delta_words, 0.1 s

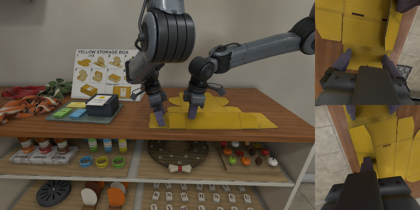R 139 333 625, -5 98 20, 2 -20 98, 0. L 16 366 672, 26 97 -1, -3 0 -100, 93. Base. Camera 383, 0 41 91, 100 1 0

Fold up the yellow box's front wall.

R right 1 up 2 away 2 tipaway 0 open 1 L down 14 away 1 tipaway 0 open 1 B500500500
